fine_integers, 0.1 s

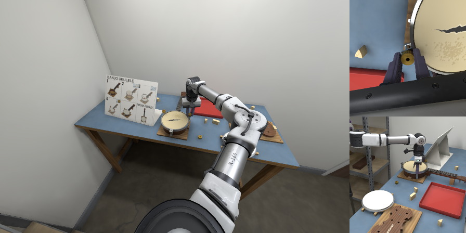R 860 -38 89, 0 0 -100, -22 98 0, 22. Base. Camera 254 8 598, 75 7 -66, 9 -100 0
86042,-3768,8946,3476,-31220,-62,2239,0,0,0

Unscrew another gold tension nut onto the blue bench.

86056,-3749,9028,11562,-29196,-59,38,-12,-8,-1
